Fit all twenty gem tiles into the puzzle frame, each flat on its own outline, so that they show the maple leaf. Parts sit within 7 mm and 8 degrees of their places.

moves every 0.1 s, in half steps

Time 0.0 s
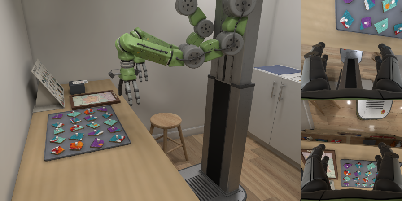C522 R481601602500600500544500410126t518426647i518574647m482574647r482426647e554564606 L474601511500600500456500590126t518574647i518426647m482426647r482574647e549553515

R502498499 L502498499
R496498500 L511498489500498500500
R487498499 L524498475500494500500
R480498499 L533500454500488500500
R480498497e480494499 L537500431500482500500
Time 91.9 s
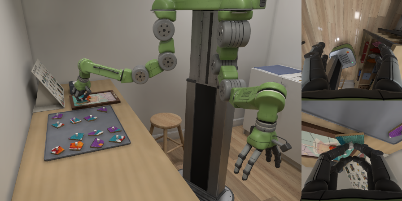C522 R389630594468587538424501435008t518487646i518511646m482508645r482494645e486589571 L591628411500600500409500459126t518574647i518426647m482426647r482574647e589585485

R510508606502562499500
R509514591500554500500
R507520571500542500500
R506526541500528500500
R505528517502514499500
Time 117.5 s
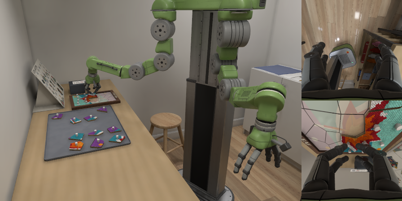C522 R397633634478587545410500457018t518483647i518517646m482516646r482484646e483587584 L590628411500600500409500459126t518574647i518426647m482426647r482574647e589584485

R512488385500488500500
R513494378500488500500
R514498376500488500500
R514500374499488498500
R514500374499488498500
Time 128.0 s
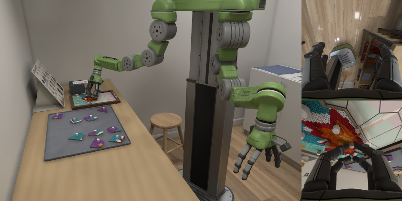C522 R397641626480587454592502462013t518486647i518515647m482509645r482491645e471580608 L590628411500600500409500459126t518574647i518426647m482426647r482574647e589584485

Ri500502500m500505501r500495501
Rm500505501r500495501
R503494501t500500499m500504501r500496501
R503480501500502500500m500503501r500497501
R500464496500504500500
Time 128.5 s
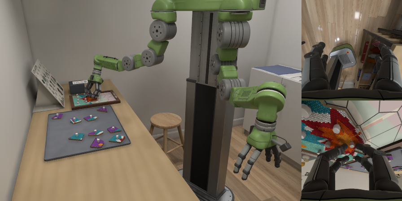C522 R397640626479587455592502461017t518483647i518517647m482515646r482485646e471579608 L590628411500600500409500459126t518574647i518426647m482426647r482574647e589584485

R490460470500512500500
R478468440500522500500m500501500r500499500
R468478416500530500500
R463486398498536501500
R466492384498540501500
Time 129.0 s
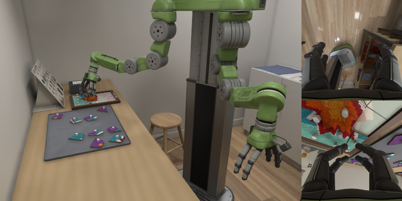C522 R390633610470587460582502443017t518483646i518517647m482517646r482483646e475583597 L591628411500600500409500459126t518574647i518426647m482426647r482574647e589584485

R474496377498544501500
R482496376498546501500
R492498374498548501500
R505498373498550501500
R516498373498550501500
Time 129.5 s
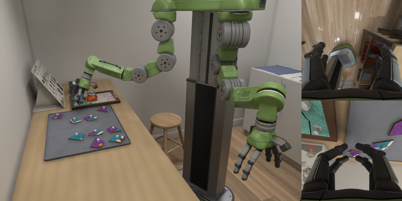C522 R385632581458587474555502416017t518483646i518517647m482517646r482483646e488591578 L590628411500600500409500459126t518574647i518426647m482426647r482574647e589584485

R527498375498550501500
R537500379498550501500
R549500385497548499500
R558498388497548499500
R569500392498548501500
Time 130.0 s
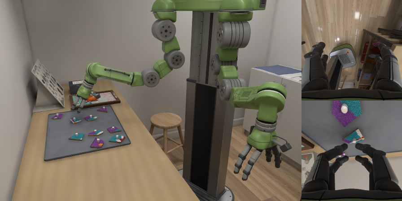C522 R394632550450587494513501401017t518483646i518517647m482517646r482483646e500592568 L591628410500600500409500459126t518574647i518426647m482426647r482574647e589584485

R575500398498546501500
R582500404497544499500
R589500410499542498500
R595502414499540498500
R597500420497540499500
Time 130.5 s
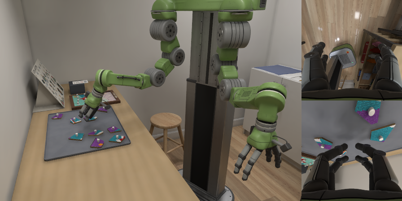C522 R418632522452586516470501405017t518483646i518517647m482517646r482483646e506590562 L591628410500600500409500459126t518574647i518426647m482426647r482574647e589584485

R601502425497538499500
R603502428499536498500
R601506435499534496500
R597506441499532496500
R585508453499528496500
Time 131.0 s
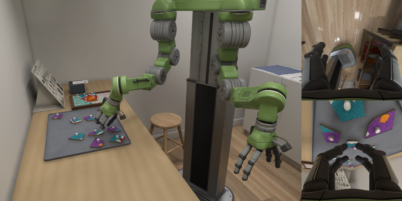C522 R444633504458586529442500419017t518483646i518517647m482517646r482483646e507585553 L591628410500600500409500459126t518574647i518426647m482426647r482574647e589584485

R571510463499522498500
R552516475499518498500
R536516483499514498500
R519510493
R506504500
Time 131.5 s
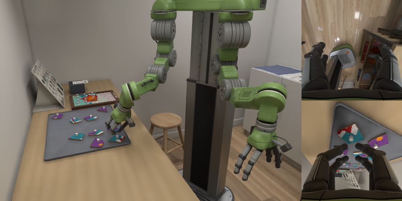C522 R457636497463586535431500428017t518483646i518517647m482517646r482483646e508582547 L591628410500600500409500459126t518574647i518426647m482426647r482574647e589584485

hold
R501498502499500498500
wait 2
R499500503
hold
R499506503
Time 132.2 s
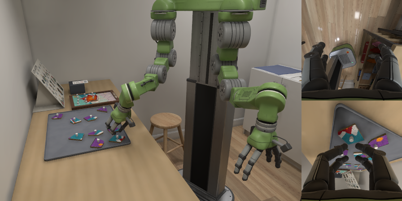C522 R457636497464587535431500428017t518483646i518517647m482517646r482483646e508582547 L591628410500600500409500459126t518574647i518426647m482426647r482574647e589584485

R498520505
R498528505
R498528505
R499518503t500504500i500495500m500496500r500504500
R501512502
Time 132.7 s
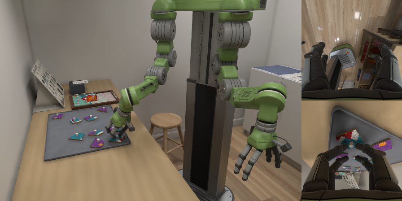C522 R456642498464586535431500428016t518484646i518516647m482516646r482484646e508584547 L591628410500600500409500459126t518574647i518426647m482426647r482574647e589584485

Rt500504500i500495500m500496500r500504500
R501502502t500501500i500497499m500498500r500501500
Rt500504498i500493497m500494498r500506498
hold
R500498504t500505498i500493497m500495498r500505498
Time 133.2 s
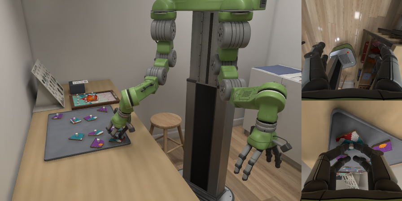C522 R456643498464587535431500428008t518487646i518512646m482509645r482491645e508585547 L591628410500600500409500459126t518574647i518426647m482426647r482574647e589584485

R500492504t500503500i500495499m500499500r500501500
R501484502t500503499
R501476502
R501468502
R501462502
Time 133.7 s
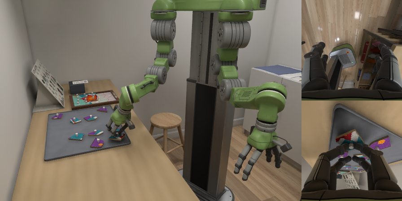C522 R456639498464587535431500428008t518487646i518512647m482508645r482492645e508583548 L591628410500600500409500459126t518574647i518426647m482426647r482574647e589584485

R501468502
R501484502
R499496503
hold
hold
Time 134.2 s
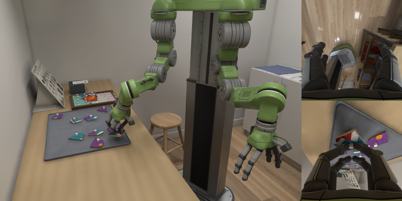C522 R456634498464587535431500428008t518487646i518512647m482508645r482492645e508581547 L591628410500600500409500459126t518574647i518426647m482426647r482574647e589584485

hold
hold
R500500504
hold
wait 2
R483490511500492500500
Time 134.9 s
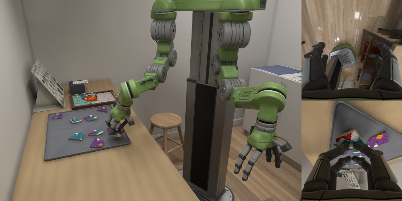C522 R456635498464587535431500428008t518487646i518512647m482508645r482492645e508581548 L591628410500600500409500459126t518574647i518426647m482426647r482574647e589584485

R463480519500484500500
R443480530500478500500
R426484536498472501500
R410490549498466501500
R398492558500460500500
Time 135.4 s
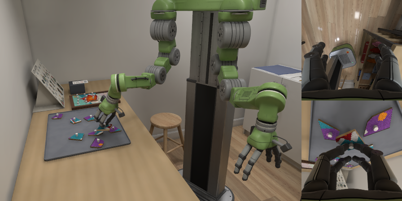C522 R437631507457587524451500413008t518487646i518512647m482508645r482492645e507585554 L591628410500600500409500459126t518574647i518426647m482426647r482574647e589584485

R394494564501456502500
R394496569501452502500
R397496576499450503500
R401498581499448503500t500504499i500494498r500501500
R406500588499444503500t500505498i500493497m500498499r500502499
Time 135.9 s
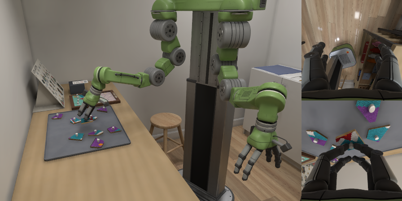C522 R410630525451587503493500400008t518487646i518511647m482508645r482492645e505590563 L591628410500600500409500459126t518574647i518426647m482426647r482574647e589584485

R411498594499442503500
R421498603498440501500
R432500609500436500500
R445498615501434502500
R457498619501436502500
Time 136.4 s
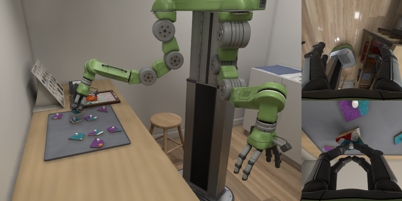C522 R392630552457587476547499412008t518487646i518511647m482507644r482493644e496590570 L591628410500600500409500459126t518574647i518426647m482426647r482574647e589584485

R472498623501436502500
R488498626500434500500
R503498626500436500500
R515498628500438500500
R529500624500440500500
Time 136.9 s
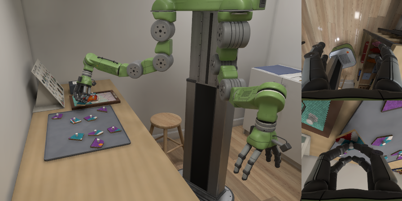C522 R392630584477587455588498452008t518487646i518511647m482507644r482493644e480584585 L590628411500600500409500459126t518574647i518426647m482426647r482574647e589584485

R538500621501444502500
R544504609503450501500
R546508598502456499500
R543514580502462499500
R536518563502470499500
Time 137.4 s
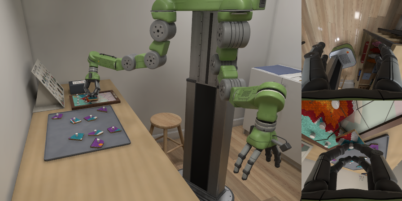C522 R403633610497586450600499491008t518487646i518511647m482507644r482493644e471577600 L590628411500600500409500459126t518574647i518426647m482426647r482574647e589584485

R523524536502480499500
R510526515502490499500
R505520502t500504499i500495498m500501500r500499500
hold
hold
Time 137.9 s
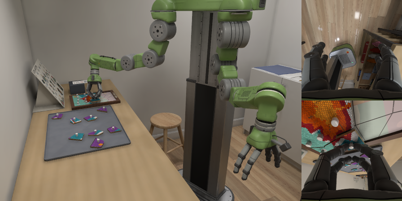C522 R405638613500587450600498498008t518487646i518511647m482508645r482492644e470578603 L590628411500600500409500459126t518574647i518426647m482426647r482574647e589584485

hold
hold
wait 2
R503496497
hold
hold
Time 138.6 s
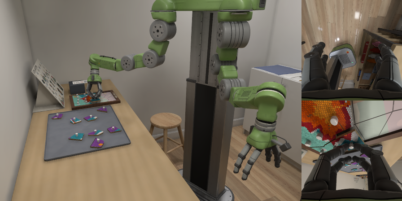C522 R405638613500587450600498498008t518487647i518512647m482508645r482492644e470578603 L590628411500600500409500459126t518574647i518426647m482426647r482574647e589584485

hold
R503500501499502503500
R503504501500504504500
R504506500
R503504501
R502508499498500501500
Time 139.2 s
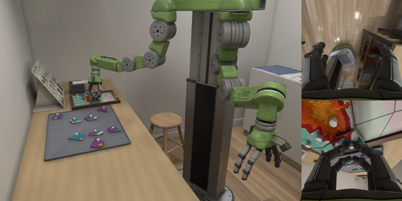C522 R405639613498587450600500496008t518487647i518512647m482508645r482492644e471579602 L590628411500600500409500459126t518574647i518426647m482426647r482574647e589584485

R502510499
R502510499
R500504500
hold
Rt500503499i500496499
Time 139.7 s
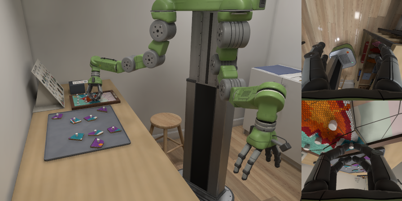C522 R405641612498586450600500496008t518487647i518512647m482508645r482492644e471580603 L590628411500600500409500459126t518574647i518426647m482426647r482574647e589584485

R502500499t500501500i500499500
Rt500499500i500501500
Rt500499500i500501500m500502500r500498500
Rt500498500i500502500m500503500r500497500
Rt500497500i500502500m500504500r500496500
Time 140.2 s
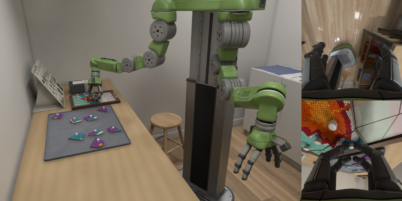C522 R405641612498586450600500496012t518485647i518513647m482510644r482490644e471580603 L590628411500600500409500459126t518574647i518426647m482426647r482574647e589584485

Ri500503499
R503496501
R502480499i500503500m500502501r500498501
R503462492500502500500m500503501r500497501
R507458465500506500500m500503502r500496502
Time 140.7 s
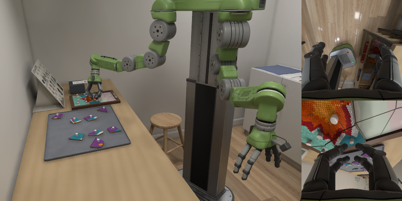C522 R405637611497587450600500495018t518483647i518517647m482514645r482486645e471579602 L590628411500600500409500459126t518574647i518426647m482426647r482574647e589584485

R512466433500510500500m500503501
R515478403500512500500
R516486384500514500500
R516494373499516498500r500499500
R517498370497518499500
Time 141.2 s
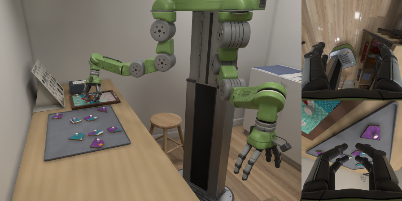C522 R408632583491587452598500482018t518483647i518517647m482516646r482484646e484584587 L591628411500600500409500459126t518574647i518426647m482426647r482574647e589584485

R516502373497518499500m500501500
R514504380498516501500
R514506395498514501500
R513510415497512499500
R509514438497508499500
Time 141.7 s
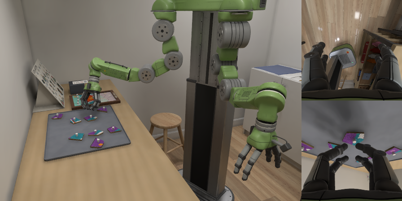C522 R411634558485587453595500470018t518483647i518517647m482517646r482483646e496589576 L591628410500600500409500459126t518574647i518426647m482426647r482574647e589584485

R505518459498506501500
R503512481
R502504495
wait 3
R501500502
hold
R501500504
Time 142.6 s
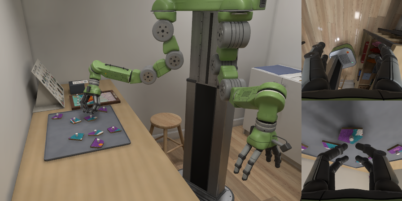C522 R411636552484587453595500467018t518483647i518517647m482517646r482483646e498590574 L591628410500600500409500459126t518574647i518426647m482426647r482574647e589584485

hold
hold
hold
R502512499
R502524499
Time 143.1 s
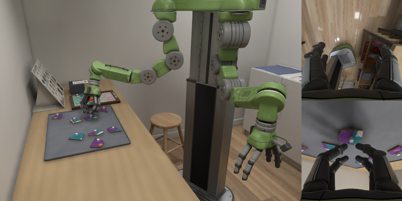C522 R411638552484587453595500468018t518483647i518517647m482517646r482483646e498591574 L591628411500600500409500459126t518574647i518426647m482426647r482574647e589584485

R500528500
R501524502t500503500i500497500m500498500r500502500
R501514502t500506500i500495500m500496500r500505500
R503508501i500495500
Ri500496500m500496500r500504500
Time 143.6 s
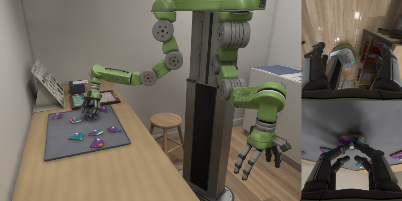C522 R411643552484587453595500468010t518488647i518514647m482514646r482487647e498592574 L591628411500600500409500459126t518574647i518426647m482426647r482574647e589584485

Rt500502499i500497499m500498499r500502499
Rt500505498i500493497m500495498r500505498
Ri500495497m500497498r500503498
R501496502i500495498m500498499r500503499
R501490502m500499500
R501480502
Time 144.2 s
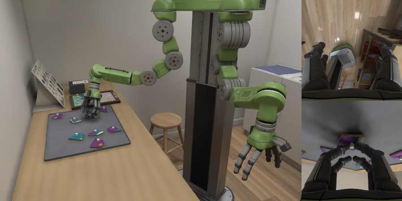C522 R411642552484587453595500468008t518489647i518513646m482510644r482492645e498592574 L591628411500600500409500459126t518574647i518426647m482426647r482574647e589584485

R503470501
R503464501
R500462500
R501474502
hold
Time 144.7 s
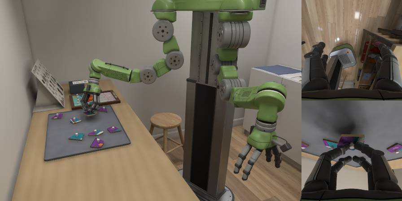C522 R411634552484587453595500467008t518489647i518513646m482509645r482492645e498590574 L591628411500600500409500459126t518574647i518426647m482426647r482574647e589584485

hold
hold
R498488516500510500500
R497478536500522500500
R494478559500534500500
R492486577500542500500
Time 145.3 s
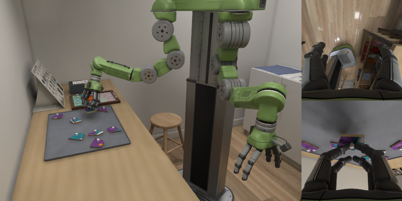C522 R410631559477587456589500455008t518489647i518513646m482509645r482492645e500589575 L591628411500600500409500459126t518574647i518426647m482426647r482574647e589584485

R489490595500550500500
R490494608500558500500
R488496615501562502500
R488498619501562502500
R488498619502562499500
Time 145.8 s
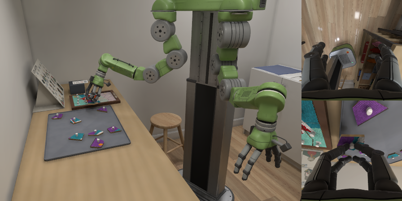C522 R406630587458586472556500417008t518489647i518513646m482509645r482492645e503590578 L591628411500600500409500459126t518574647i518426647m482426647r482574647e589584485

R490500619502564499500t500505498i500493498m500499500r500501500
R492500620503564501500
R492500620503564501500
R492498620503564501500
R494500619502564499500
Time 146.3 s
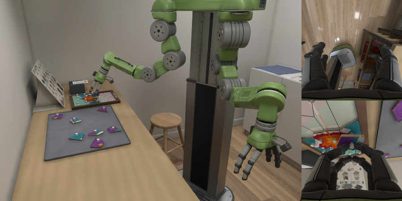C522 R403630619450587499502500400008t518489647i518513647m482508645r482493645e501590582 L591628411500600500409500459126t518574647i518426647m482426647r482574647e589584485

R495500616502564499500
R495502616503564501500
R497506609503560501500
R499508600502556499500
R501514582502548499500
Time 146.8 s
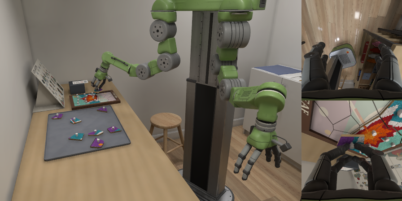C522 R402631648457587525450501413008t518489647i518513647m482508645r482493645e492588590 L591628411500600500409500459126t518574647i518426647m482426647r482574647e589584485

R499520563502538499500
R500526537502524499500
R502528514503512501500
R503518501
Rt500504498i500495498m500501500r500499500
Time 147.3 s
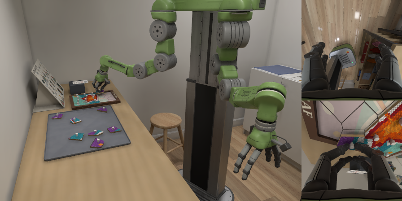C522 R402637658463586534434501425008t518489647i518513647m482508645r482493645e489588593 L590628411500600500409500459126t518574647i518426647m482426647r482574647e589584485

R502498499500500500500
hold
R500500500t500504499
R502502499498500501500
R501504497497498503500
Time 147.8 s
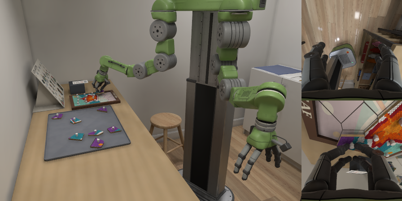C522 R402638657463587534434501425008t518489647i518513647m482509645r482492645e489588593 L590628411500600500409500459126t518574647i518426647m482426647r482574647e589584485

R502506499
R502508499
R503508501
R503510501
R498508501
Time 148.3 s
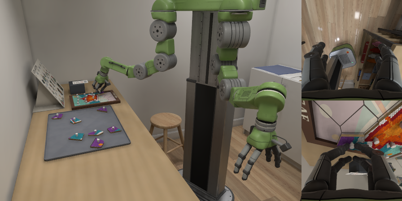C522 R402640657462586533435500424008t518489647i518513647m482509645r482492645e489589593 L591628411500600500409500459126t518574647i518426647m482426647r482574647e589584485

R496506501
hold
R500500500t500503499i500496499
R500500500t500501500i500499500
Rt500499500i500501500
Ri500501500m500502500r500498500
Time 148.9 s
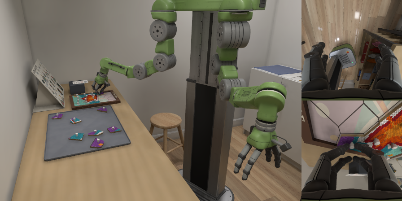C522 R401641657462586533434500424010t518488647i518514647m482509645r482492645e489589593 L591628411500600500409500459126t518574647i518426647m482426647r482574647e589584485

Rt500498500i500502500m500503500r500497500
Rt500497500i500503500m500504500r500496500
Rt500496500i500504500r500496500
Rt500496500m500501500
R502496499t500497500
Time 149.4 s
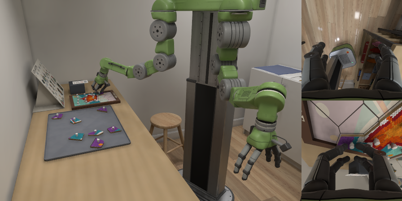C522 R401641657462586533434500424018t518484647i518518647m482513645r482487645e489589593 L591628411500600500409500459126t518574647i518426647m482426647r482574647e589584485

R502480499500498500500t500498500
R500464494500494500500i500499500m500501501r500499501
R494460470500482500500m500502501r500498501
R488466438500468500500t500501500m500503502r500497502
R485476409500456500500m500503501
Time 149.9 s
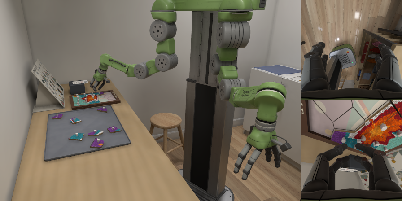C522 R399634648457586526448500415018t518483647i518517647m482515646r482485646e490588591 L591628411500600500409500459126t518574647i518426647m482426647r482574647e589584485

R483486388500448500500
R485494377498442501500r500499500
R490498373498440501500
R496500372497440499500
R500498371499440498500
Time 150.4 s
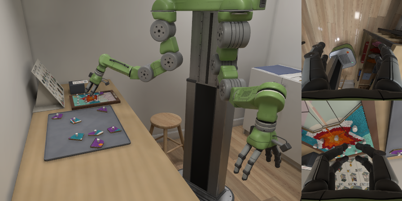C522 R396632615450587502496500400018t518483647i518517647m482517646r482483647e496590583 L591628411500600500409500459126t518574647i518426647m482426647r482574647e589584485

R505498373500440500500
R510500371498440501500
R517502372497442499500
R520500373497442499500
R524498374498442501500
